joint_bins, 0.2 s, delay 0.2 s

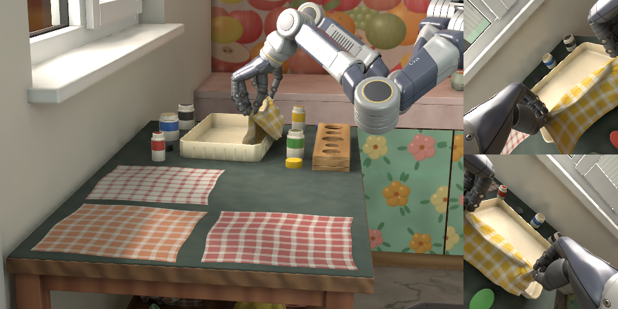R joints -51 57 49 92 -39 -88 -14, 566 -70 898, 1 0 -100, 100 4 1, 0, tips 16 32 124, 21 44 123, 4 45 124, -13 47 122, -28 49 109. L joints 33 65 -61 90 43 -83 28, 586 131 897, 1 0 -100, -97 22 -1, 0, tips 16 -35 124, 22 -48 125, 4 -47 124, -12 -47 122, -28 -49 109. Torso joints 479. Base. Camera 395 1940 1278, 12 -96 -26, -99 -13 0

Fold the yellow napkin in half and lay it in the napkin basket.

133 129 128 117 128 134 130 0 128 128 128 128 128 128 128 128 128 128 128 128 128 128 128 124 128 127 117 127 135 124 0 128 128 128 128 128 128 128 128 128 128 128 128 128 128 128 128 128 128 128
